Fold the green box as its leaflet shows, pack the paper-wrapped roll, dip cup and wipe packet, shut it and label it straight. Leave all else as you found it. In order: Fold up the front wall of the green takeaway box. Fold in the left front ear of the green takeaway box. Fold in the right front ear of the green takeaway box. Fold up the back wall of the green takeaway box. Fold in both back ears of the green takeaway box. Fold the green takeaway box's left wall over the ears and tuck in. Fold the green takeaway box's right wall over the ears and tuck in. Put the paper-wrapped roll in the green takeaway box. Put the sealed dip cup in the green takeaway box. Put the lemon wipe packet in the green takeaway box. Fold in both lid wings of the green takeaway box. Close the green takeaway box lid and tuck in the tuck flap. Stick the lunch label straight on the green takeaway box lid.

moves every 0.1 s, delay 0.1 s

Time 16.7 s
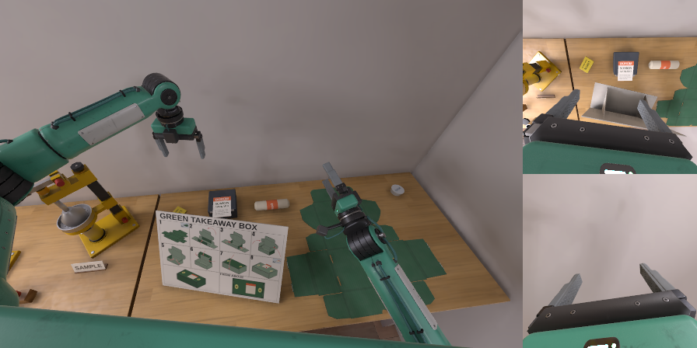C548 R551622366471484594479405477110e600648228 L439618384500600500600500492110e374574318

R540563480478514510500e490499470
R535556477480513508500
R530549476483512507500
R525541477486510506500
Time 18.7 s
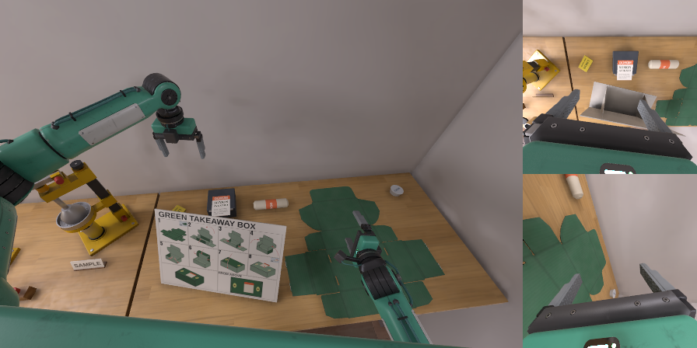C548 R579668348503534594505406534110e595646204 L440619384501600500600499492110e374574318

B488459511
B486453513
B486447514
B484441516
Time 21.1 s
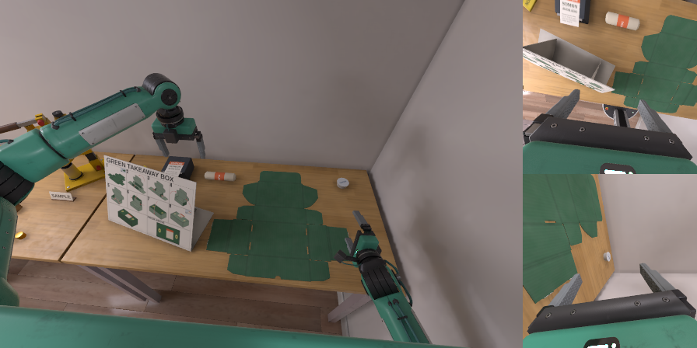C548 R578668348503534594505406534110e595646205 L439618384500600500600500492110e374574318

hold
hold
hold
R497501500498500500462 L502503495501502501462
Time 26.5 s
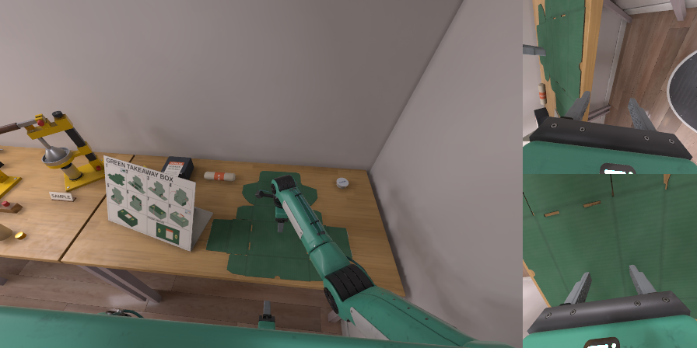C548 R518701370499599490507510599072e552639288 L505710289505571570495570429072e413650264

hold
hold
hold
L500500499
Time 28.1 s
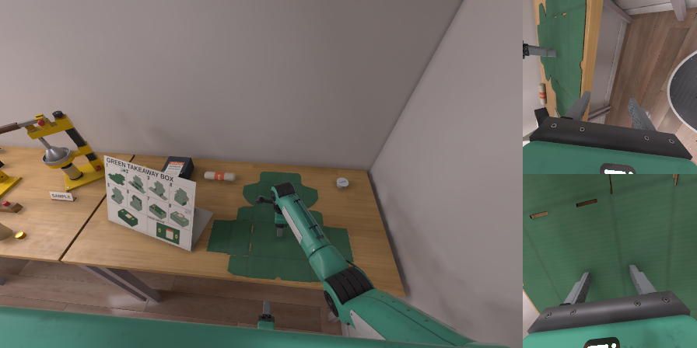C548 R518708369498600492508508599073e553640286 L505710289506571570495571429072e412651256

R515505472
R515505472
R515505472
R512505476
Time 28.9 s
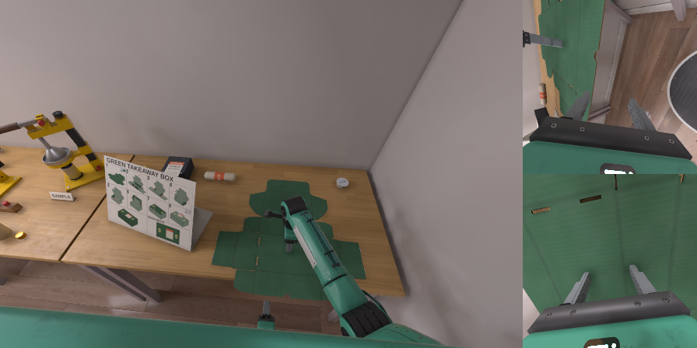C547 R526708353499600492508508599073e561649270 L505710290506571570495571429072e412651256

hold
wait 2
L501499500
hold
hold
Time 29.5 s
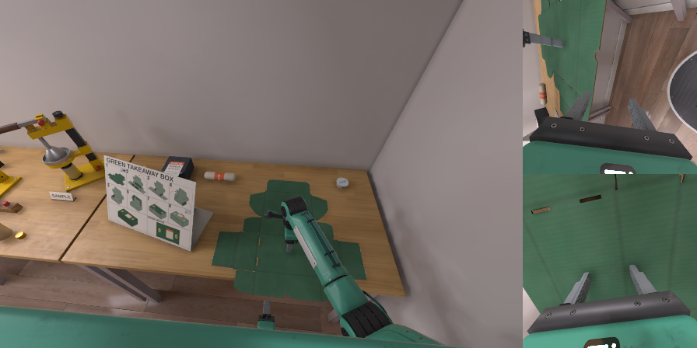C547 R526708353499600492508508599073e561649270 L505710290505571570495571429072e412651256

R503504494 L501500499
R503500495e497500500 L501505500
R506497497498500499500e498499500 L501510502
R513495505501501499500 L500516505500501500500
R521496513505501500500 L500521506
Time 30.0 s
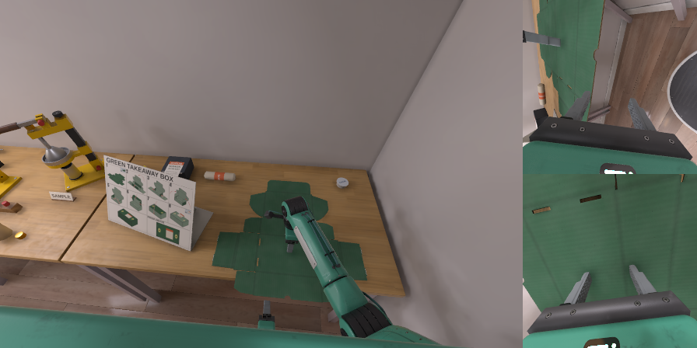C548 R527708352499600491508509599072e561649270 L505712290505571570495571429072e412651256

R523500515506501500500 L500520508500501500500
R520505512506501499500 L501515511500501500500
R512508507 L501509514
R504509501 L501503515
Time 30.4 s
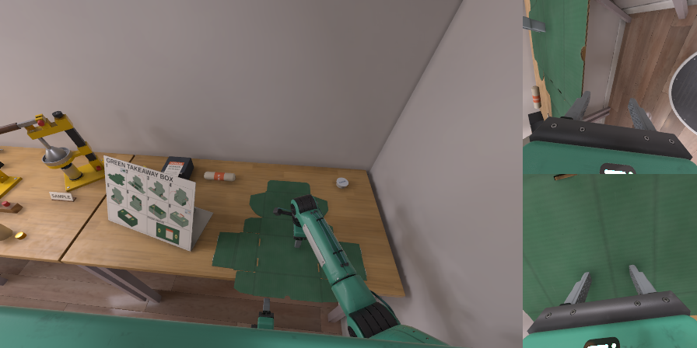C548 R536709358500600499509501600072e565649270 L505721294506571570494571430072e414652258

R501507499 L500499512
R500507498 L501496508
L501488507
L501479507499500500500
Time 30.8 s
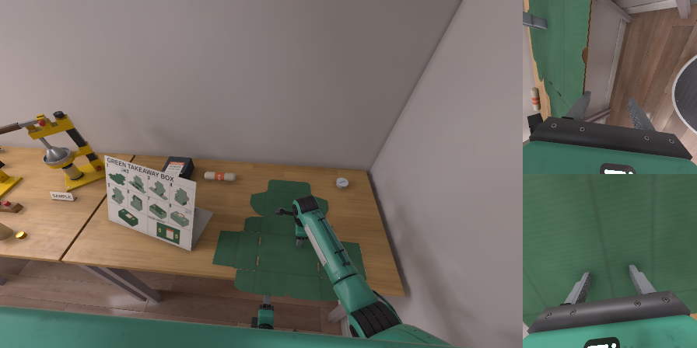C547 R537710361500600501510499600072e566649272 L506721299507571570494571430070e415651261

L502471510496500501500
L503468514493500501500e494496515
L503468519490500501500e496495521
L503473523486500501500
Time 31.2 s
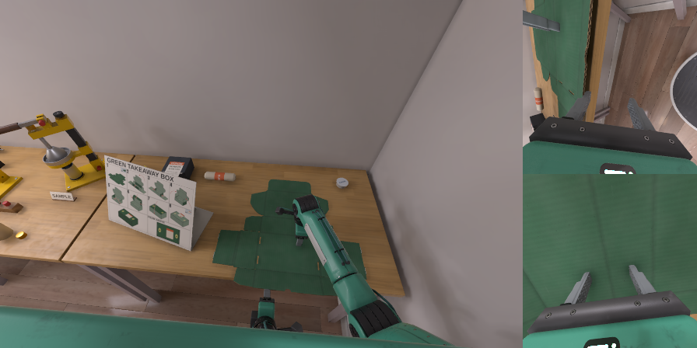C547 R537710361500600500510500599071e566648272 L506710302506575566493567426070e412650264

L503478526484500502500
L503484527483500502500
L503490528482500502500
L502495529481500502500
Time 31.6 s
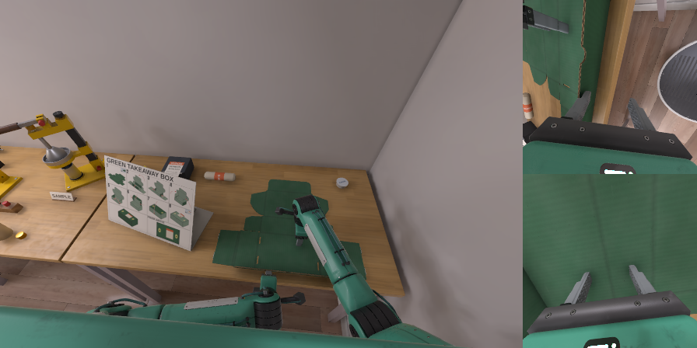C547 R537710361500600501510499599071e566649272 L507701311504588548492548413071e413648273

L502500528481500501500
L502505527482499501500
L501510523484499502500
L501513519486500502500
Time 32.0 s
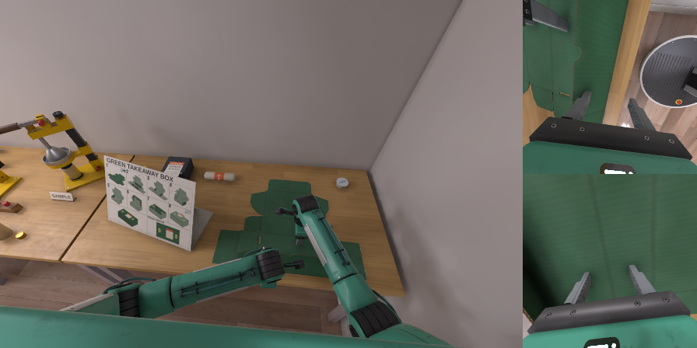C547 R537710360500600501510499599072e566649271 L508701323502598522491522403071e418646283

L501513514490500501500
L500514512493499500500
L500513507
L499512506497500500500
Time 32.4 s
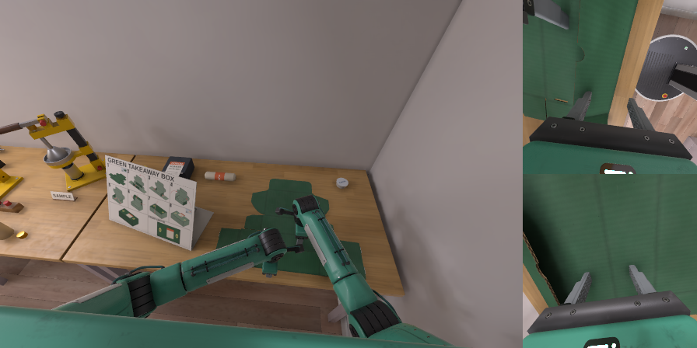C547 R537710361500600501510499599072e566649273 L509704329501600508491508401068e423645289

L499511505
hold
hold
hold
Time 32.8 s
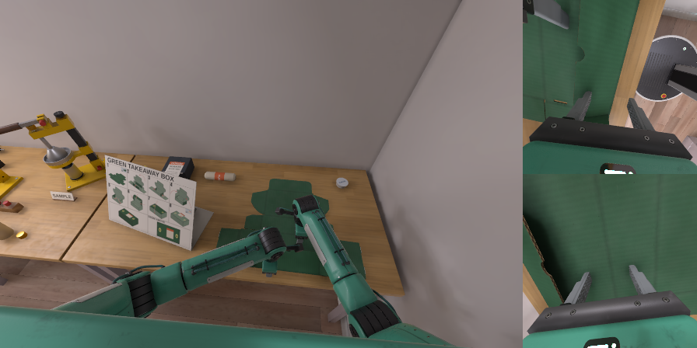C547 R537710361500600501510499600072e566649273 L509704329501600507491507401068e423644289

hold
hold
hold
R500497497 L498499500498501501500
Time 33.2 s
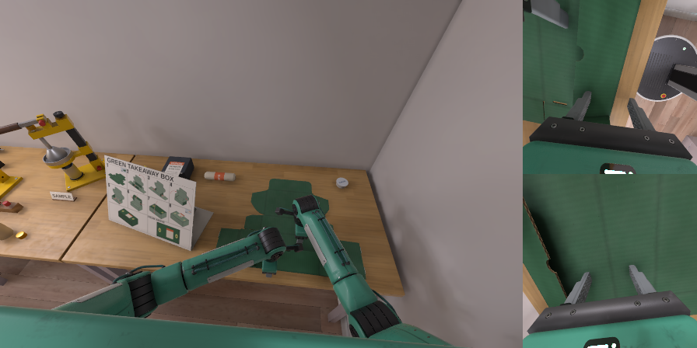C547 R537710361500600501510499600072e566649272 L509705329501600506491506401069e423644289

R500486496 L497491497
R501469494500500500500 L495484489497501500500
R503458488 L492480479496502500500
R505455480500501500500 L490482472497501501500
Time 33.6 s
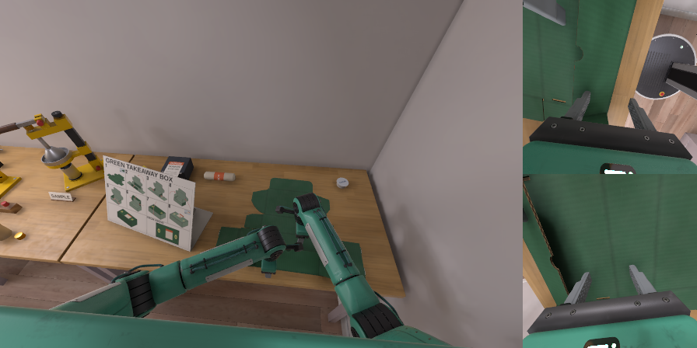C548 R537703358500600500510500600072e567649268 L508701326501600504489504401072e421644286

R506459474500502500500 L489487469497500501500
R505468466e504506477 L488494469
R502477460 L487499470
R498487455 L488502471
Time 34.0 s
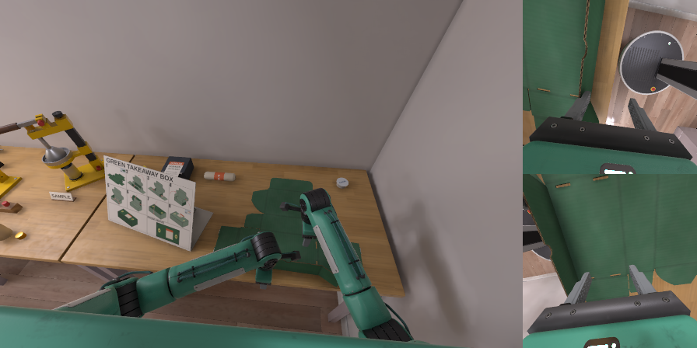C548 R540686348500600501512499599072e570652261 L503696315500600500488500401072e416645283

R496494452 L490502474
R495503454 L493501483
R496511460 L496501491
R498526475e501502473 L499501497
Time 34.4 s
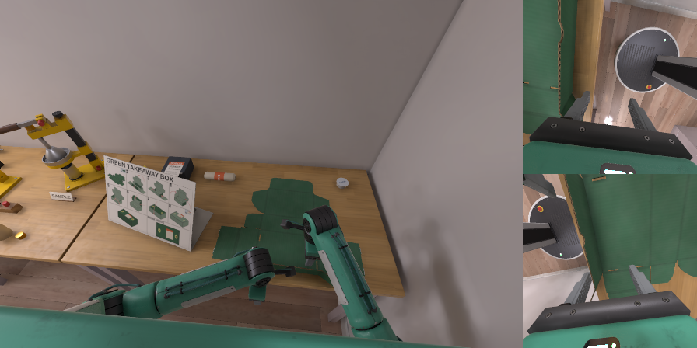C548 R539684329500600501512499599072e573654245 L499697305500600500488500401072e410646277

R499537488e499501483 L500500499
R500535496e500501491
R500525499
R500513499
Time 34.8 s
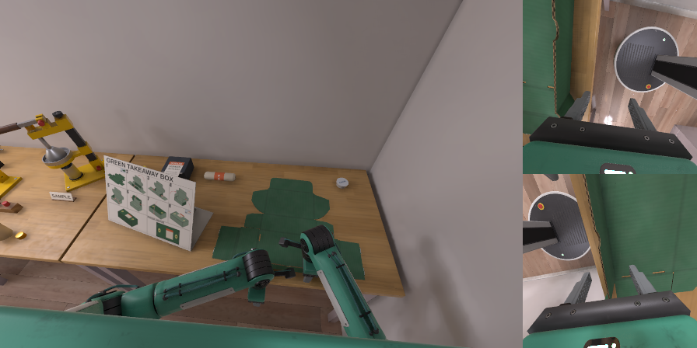C548 R538697322500600500512500599072e573655236 L498697304500600500488500401072e410646277

hold
R500499498
hold
R500499499500500500460 L500501500
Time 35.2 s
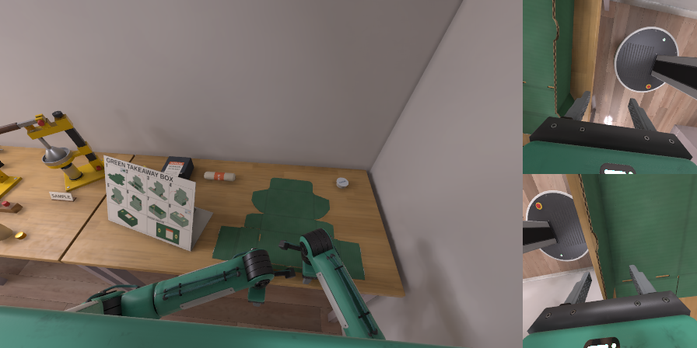C548 R538700322500600500512500599072e573655236 L498697304500600500488500401072e410646277

R498500501500501500460 L497507503500501500500
R497500503500502500460 L494514506
R498499502500501500461 L488522510500501500500
R499499501 L484524514500502500500
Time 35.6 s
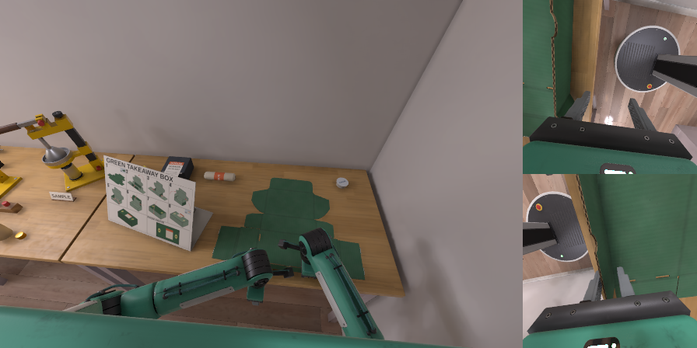C548 R537700323500600500514500599020e572655236 L497700306500600500487500401072e409645277

L478518513
L474510512
L474504515
L478501521
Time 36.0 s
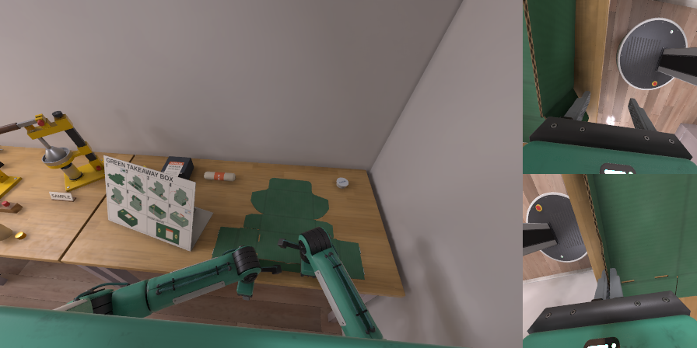C548 R537700323500600500514500599003e572655237 L488708311500600500486500401072e403643277

L487500527
R501499499500500500500 L495499530
L504499531
R501500498 L510499530
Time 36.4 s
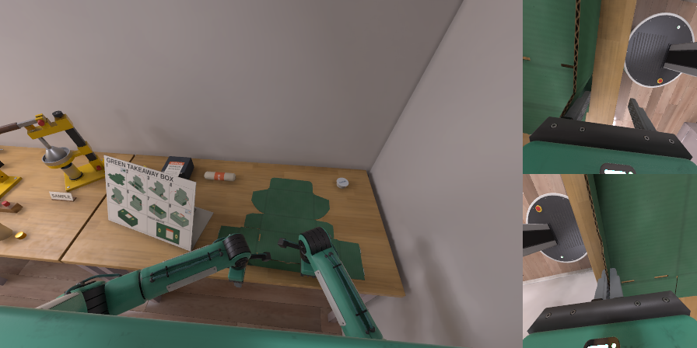C548 R537700323500600500515500599003e572655237 L482709323500600500486500401072e400640281

L518498522
L525498511
L531499501
L533499495
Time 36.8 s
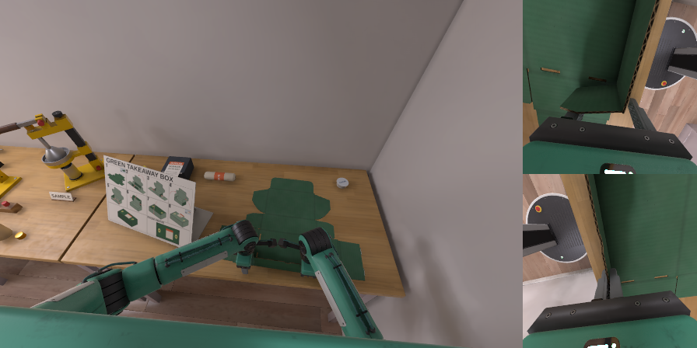C548 R537700323500600500515500599003e572655236 L489708332500600499486499401072e409640288

L533499491
L532499489
L526500490
L518499492
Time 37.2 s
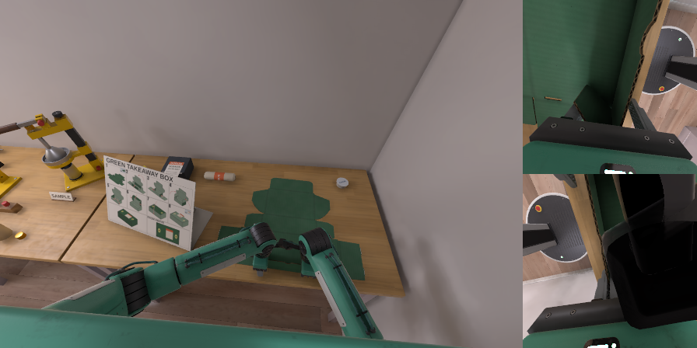C548 R537700323500600500515500599003e572655236 L503708330500600500486500401072e420643289

L509499495
hold
hold
hold
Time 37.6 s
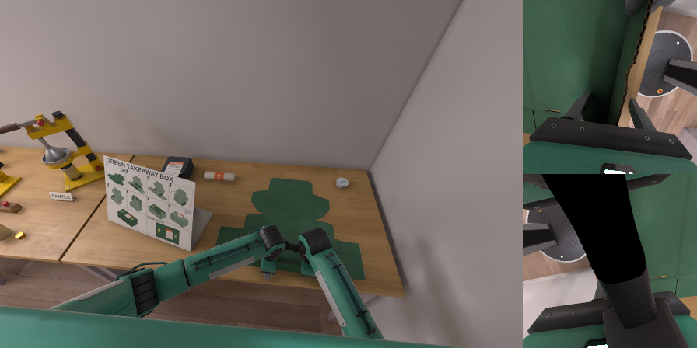C548 R537700323500600500514500599003e572655236 L508708328500600500486500401072e424644289

hold
hold
L499500498
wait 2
L499499499
hold
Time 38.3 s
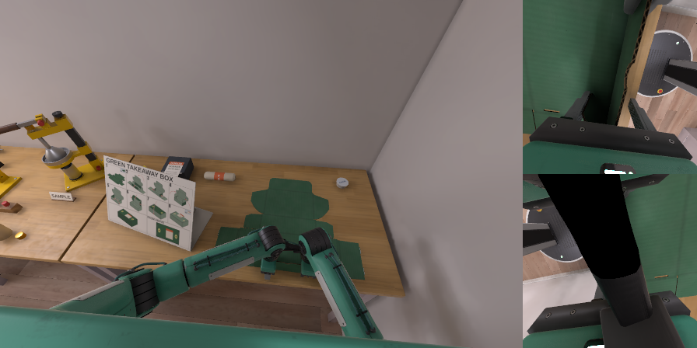C548 R537700323500600500514500599003e572655236 L508708327500600500486500401072e424644289

R500499499500500500540 L499499499500500500460
R500499499500500500540 L500499499500500500460
R500499500500501500540 L500499500500500500460
R500499500500501500540 L499500499500500500460
R500499499500500500540 L500499499500500500473
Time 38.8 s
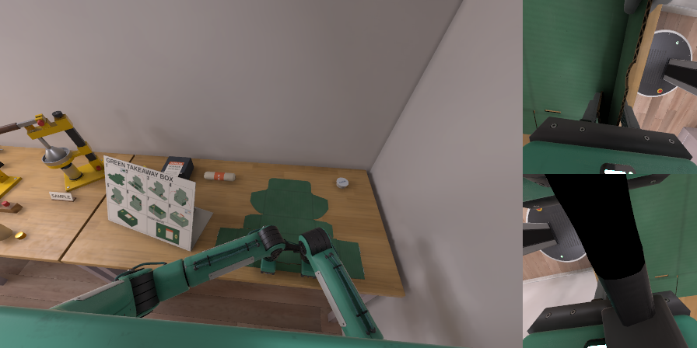C548 R537700323500600500514500599003e572655236 L508708328500600499486499401028e424644289

R500499499500500500540 L500499499
R500500499500500500529
hold
R499499499
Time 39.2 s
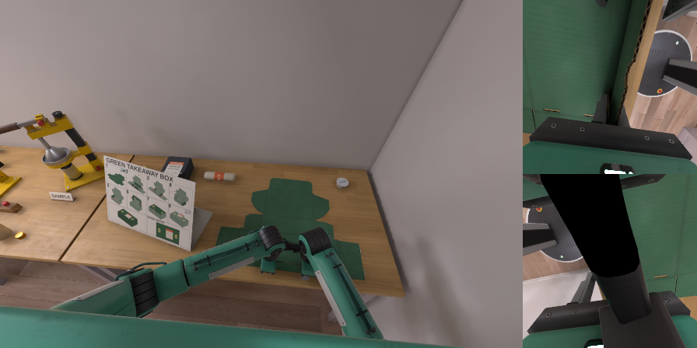C548 R537700323500600500514500599067e572655236 L508708327500600499486499401012e424644289

hold
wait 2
R500498499
R500488499
R500476498
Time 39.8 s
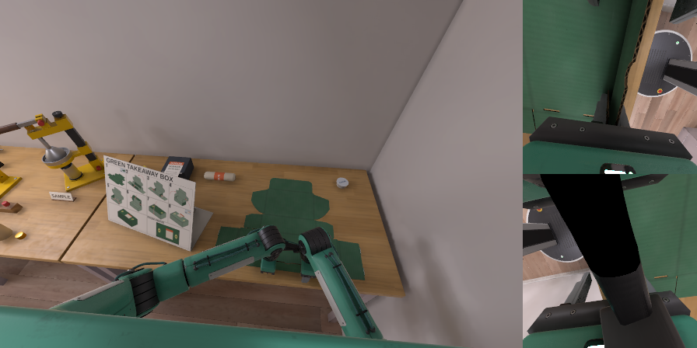C548 R537700323500600500514500599072e572655236 L508708327500600500486499401011e424644289

R502468492
R507466484
R515477470e511498477
R522491458500499500500e517496461
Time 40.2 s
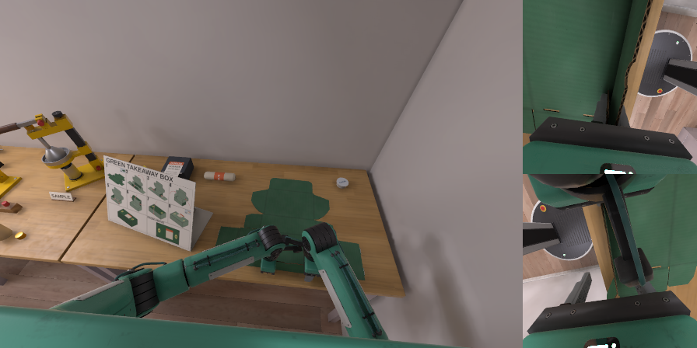C548 R539687320500600500514500599072e574655235 L508708327500600499486499401011e424644289

R524503453e521493453
R523511456
R519526467
R515539481
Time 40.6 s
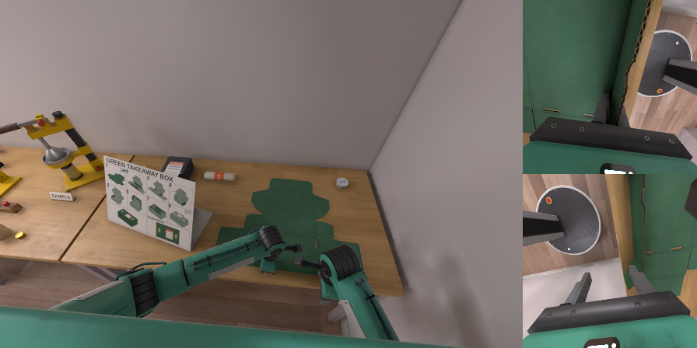C547 R548688302500600500513500599072e582652216 L508708328500600500486500401011e424644289

R514543495
R515538506
R517524518e503502514
R518509527e502504523
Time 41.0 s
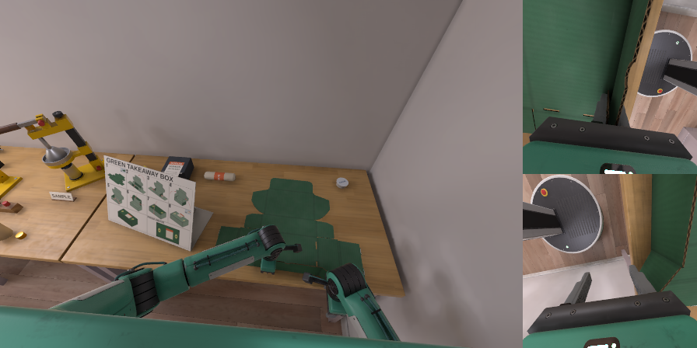C547 R555705299500600500513500599072e587649211 L508708328500600500485499401011e424644289

R515501532e502505529
R511499533
R504498533
R498498532
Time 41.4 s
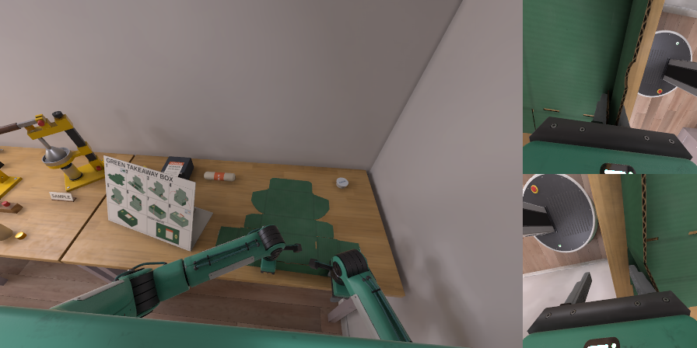C548 R561708311500600500513500599071e588651222 L508708328500600499486499401011e424644289

R488499526
R479499519
R472499510
R467499504
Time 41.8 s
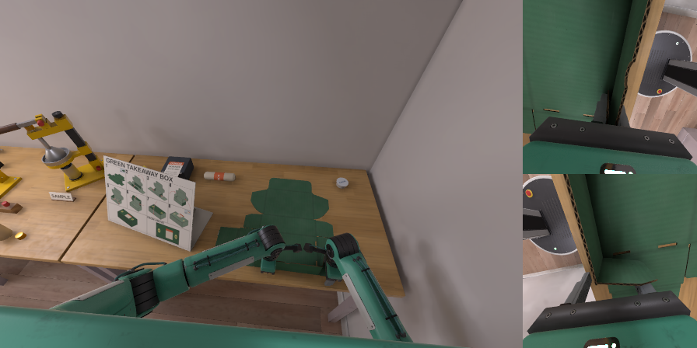C548 R557708323500600500513500599072e584653233 L508709327500600499486499401011e424644289

R464500499e476504506
R467500498
R472499497
R481499497
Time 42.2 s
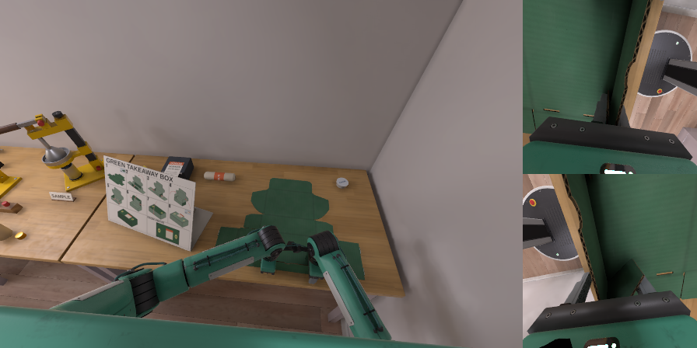C548 R543708324500600500513500599072e575655236 L508709327500600499486499401011e424644289

R490500498
hold
hold
hold
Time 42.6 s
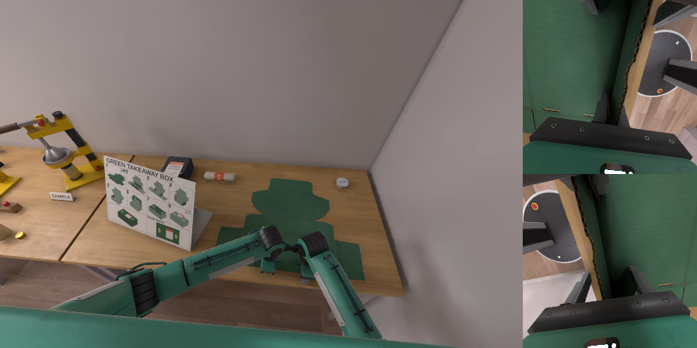C548 R538708324500600500513500599072e573655237 L508709327500600500486499401011e424644289

R500499498500501500460
R500499498500501500460
R500499499500500500460
R500499499500500500460
